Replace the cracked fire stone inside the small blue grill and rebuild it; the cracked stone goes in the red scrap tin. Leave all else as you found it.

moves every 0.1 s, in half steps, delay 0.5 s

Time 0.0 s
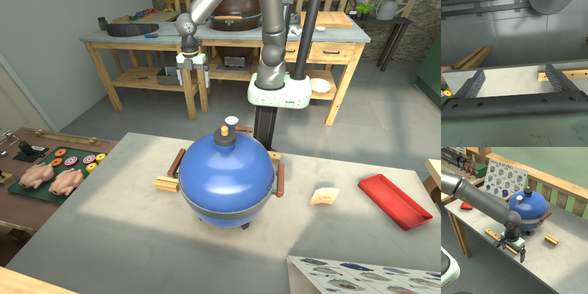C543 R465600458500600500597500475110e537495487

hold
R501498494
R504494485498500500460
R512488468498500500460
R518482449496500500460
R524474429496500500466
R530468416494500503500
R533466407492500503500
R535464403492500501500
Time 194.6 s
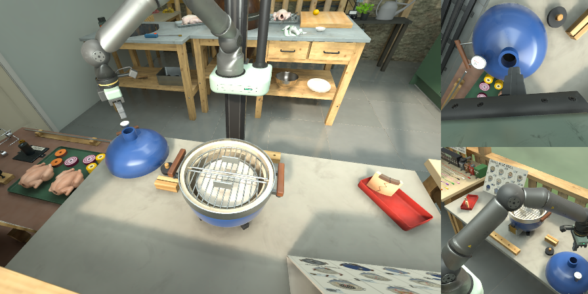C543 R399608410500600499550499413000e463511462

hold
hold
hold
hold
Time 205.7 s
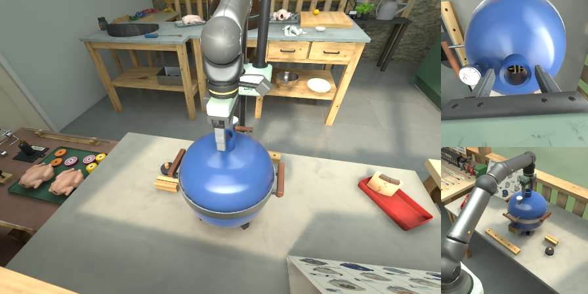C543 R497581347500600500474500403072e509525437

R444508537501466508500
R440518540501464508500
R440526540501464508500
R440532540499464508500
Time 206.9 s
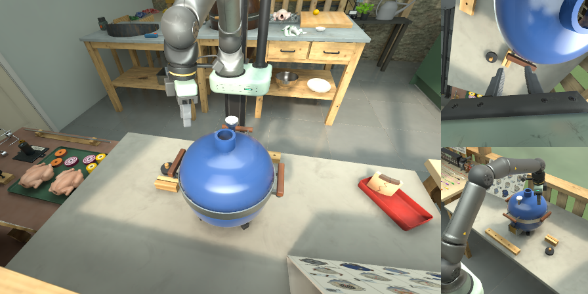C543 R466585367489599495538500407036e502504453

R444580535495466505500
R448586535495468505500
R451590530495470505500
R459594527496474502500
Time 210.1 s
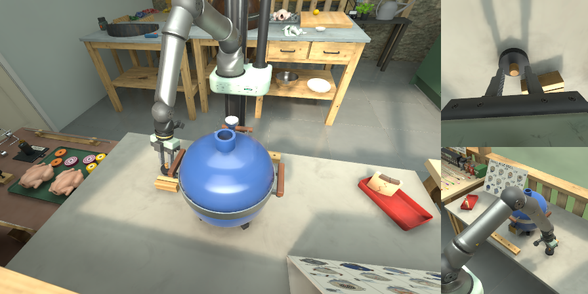C543 R435654387488597478587500450036e469524447

hold
hold
hold
hold
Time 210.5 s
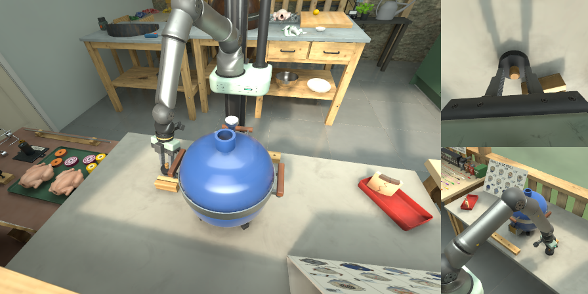C543 R435655387487597478587500450035e470525446

R500492500
R500484500
R500472500
R502458500
R506438497
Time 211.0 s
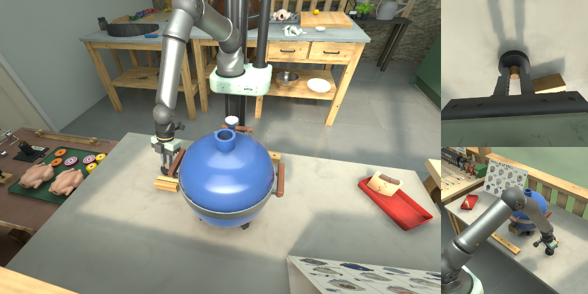C543 R435655387487597478587500450017e470525446

R509422493498498500500
R519410488
R526404485498496500500
R532406480
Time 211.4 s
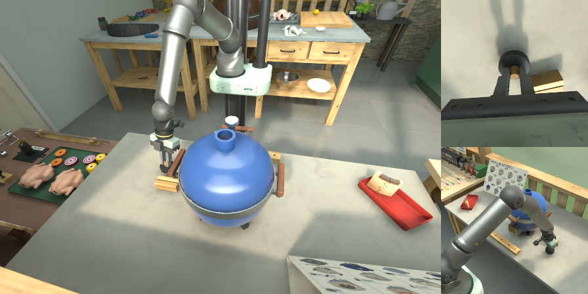C543 R435649387487597478587500450017e472521448

R535408477498496502500
R541412473498494502500
R547414470496494500500
R550418468496494500500
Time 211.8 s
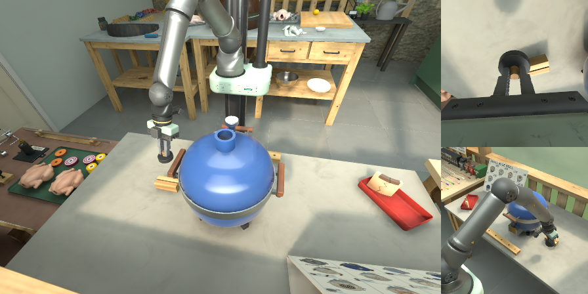C543 R439630385487596476588500452017e478509455

R554420467496494502500
R558422465496492502500
R558424463496492502500
R560426460496492502500
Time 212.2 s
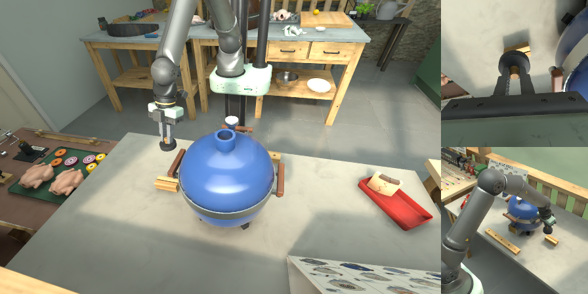C543 R448610379487596473589500455017e486500461

R563430458494492503500
R567432457494492501500
R569436457494492501500
R569442455494492503500
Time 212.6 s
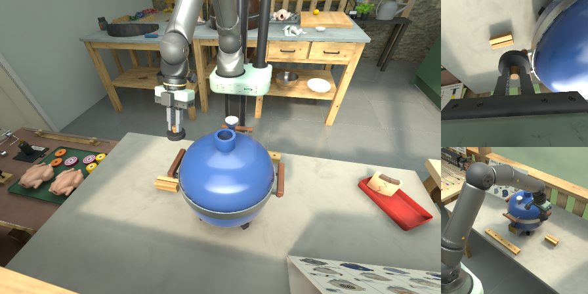C543 R461593371487594470592500460017e494495465

R573446453494490503500
R573456453494490501500
R569468455494492501500
R560486462494492503500
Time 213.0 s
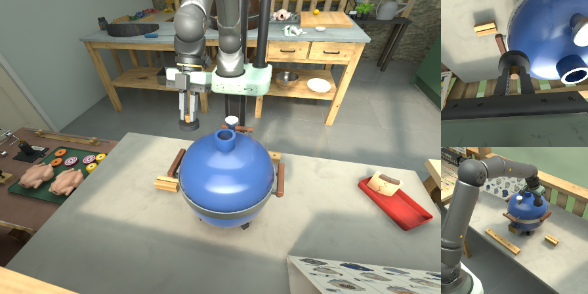C543 R475578362487593466594500466017e500494466

R547504472496494502500
R526514483
R511516493
hold
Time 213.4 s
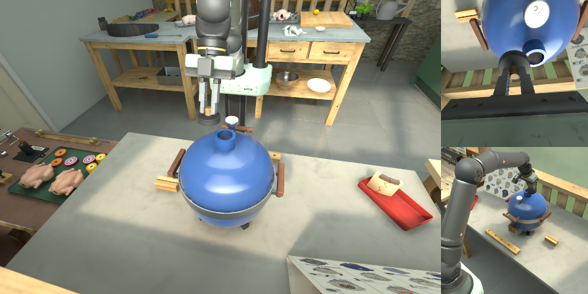C543 R491568352489591461596500472017e506496463

R500504500
hold
hold
R500510500500498498500
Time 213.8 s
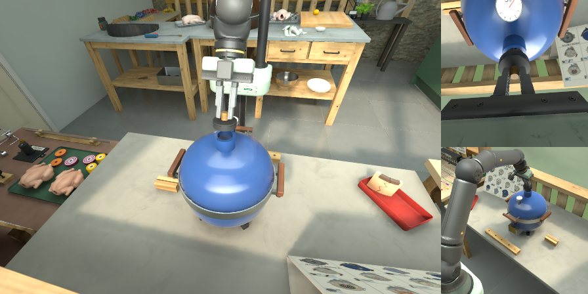C543 R498570348489591459597501475017e508498460

R498520498
R498522498
R500518500
R500510498
R499506494502500500500
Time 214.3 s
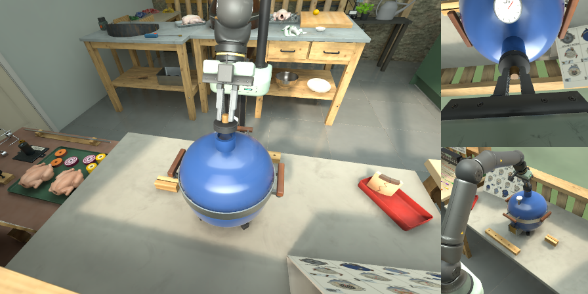C543 R498571348489591459597500475017e508498460

R499504492506500499500
R499506494512500497500
R497508494516500496500
R497510494516500496500
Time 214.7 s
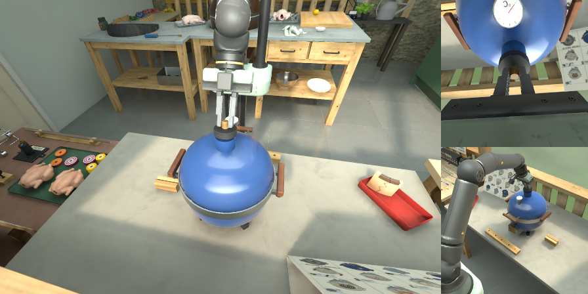C543 R497575347490591459597500476017e508499459

R500510496514500496500
R500510498512500497500
hold
R500502500
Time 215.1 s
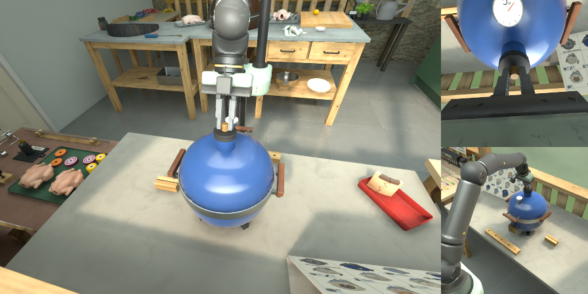C543 R497577346492594467597500476017e507503454

hold
hold
R500510500
R500514500
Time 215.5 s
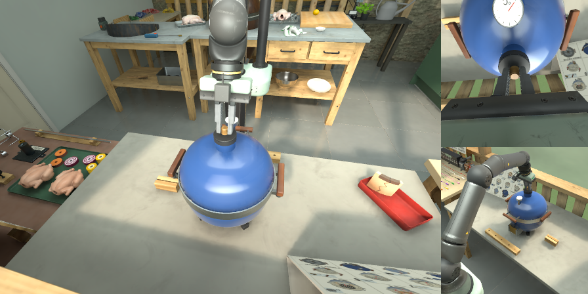C543 R497578346494597475597500476017e506508450

R500518498
R500522498
hold
hold
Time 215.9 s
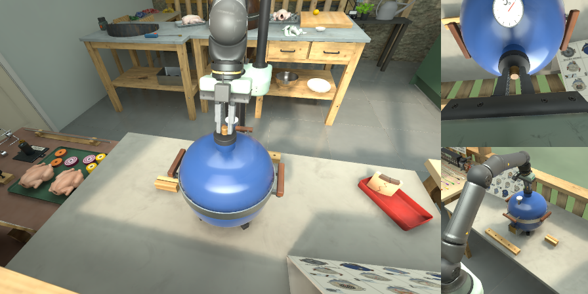C543 R497579346494597475597500476017e506508450

R500512498
R500504498
R500498498
R500494498
hold
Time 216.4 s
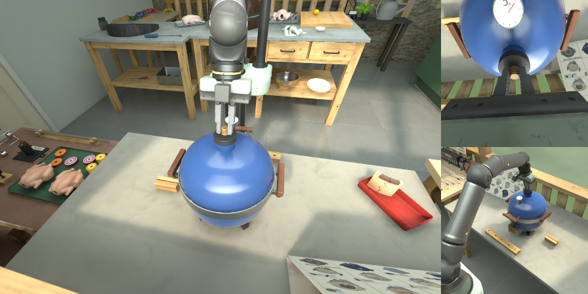C543 R497579346494596474597500476017e506508450

R500492498
hold
hold
R500496498500500500519
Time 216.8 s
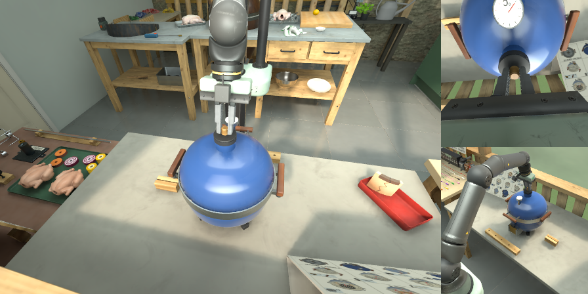C543 R497579346494597475597500476017e506508450

hold
R500488498
R500476500
R500460502
R501450506
R505452522
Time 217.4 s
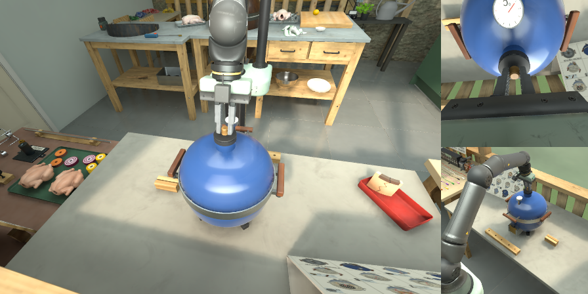C543 R497578346494597476597500476036e506508450

R509460543
R517468568
R523474586
R526482596
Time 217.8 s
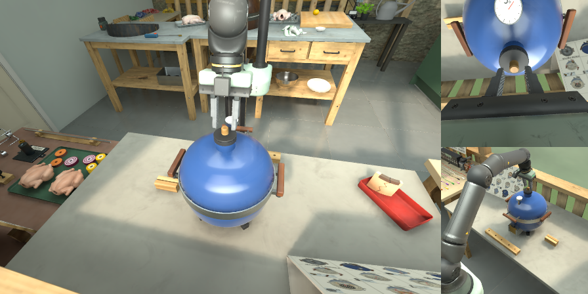C543 R497570346494597476597500476036e506507451

R524488596
R521494584
R517496568
R512498545
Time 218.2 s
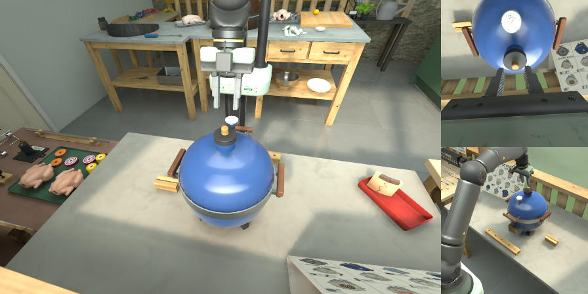C543 R500564357494597475597500476036e507495464

R507500527
R504500514
hold
hold
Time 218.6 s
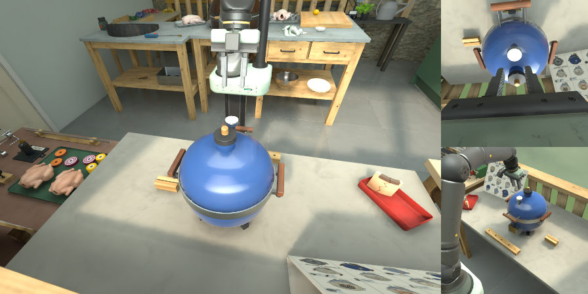C543 R505561377494597475597500476036e509485481

hold
hold
hold
hold
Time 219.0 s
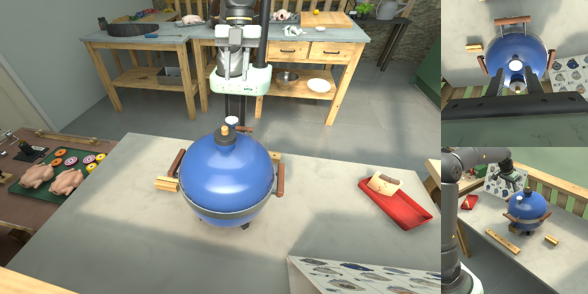C543 R506561382494597475597500476036e509483485

hold
hold
hold
hold
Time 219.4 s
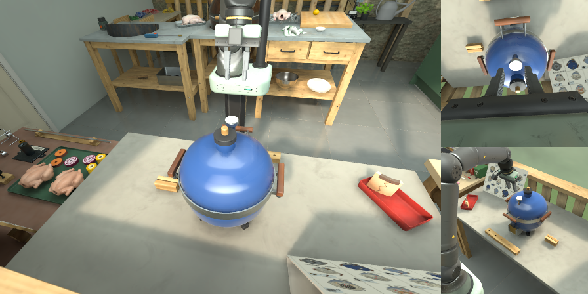C543 R506561382494597476597500476036e509483485

hold
hold
hold
hold
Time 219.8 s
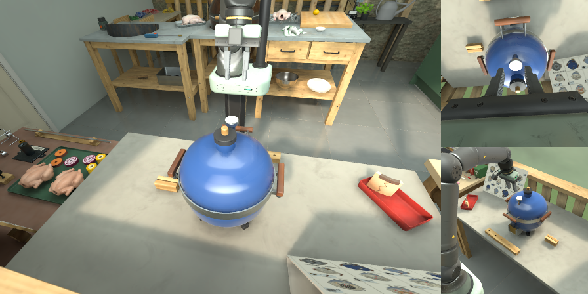C543 R506561382494597476597500476036e509483485

done
